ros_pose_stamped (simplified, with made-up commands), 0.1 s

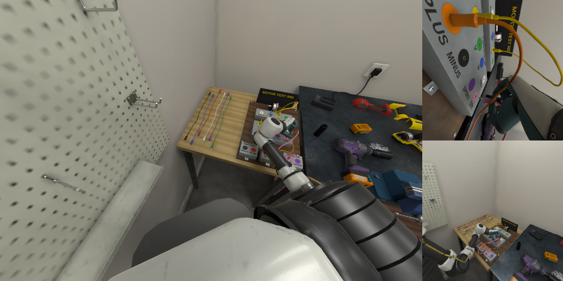R 335 -608 86, -49 -64 -59, 77 -64 5, 0, tips 17 35 106, 19 56 108, 6 45 62, -10 44 55, -22 42 50. Base. Head -22 53. Camera 61 -33 666, 55 -22 -81, -37 -93 0
pose: {position: {x: 0.3345, y: -0.6077, z: 0.0861}, orientation: {x: 0.811, y: 0.369, z: -0.402, w: 0.212}}
gripper: {position: 0.0001}
thumb: {thumb_x: 0.0173, thumb_y: 0.0353, thumb_z: 0.1058}
index: {index_x: 0.0194, index_y: 0.0557, index_z: 0.1078}
middle: {middle_x: 0.0064, middle_y: 0.0451, middle_z: 0.0618}
ring: {ring_x: -0.0100, ring_y: 0.0435, ring_z: 0.0550}
little: {little_x: -0.0217, little_y: 0.0421, little_z: 0.0501}
base: {forward: 0.0000, left: 0.0000, turn_left: 0.000}
head: {pan: -0.382, tilt: 0.931}

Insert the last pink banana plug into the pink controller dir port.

pose: {position: {x: 0.3328, y: -0.6091, z: 0.0834}, orientation: {x: 0.814, y: 0.362, z: -0.394, w: 0.226}}
thumb: {thumb_x: 0.0186, thumb_y: 0.0430, thumb_z: 0.1023}
index: {index_x: 0.0206, index_y: 0.0476, index_z: 0.1032}
middle: {middle_x: 0.0064, middle_y: 0.0451, middle_z: 0.0622}
ring: {ring_x: -0.0102, ring_y: 0.0433, ring_z: 0.0550}
little: {little_x: -0.0218, little_y: 0.0420, little_z: 0.0505}
base: {forward: -0.0001, left: 0.0000, turn_left: 0.000}
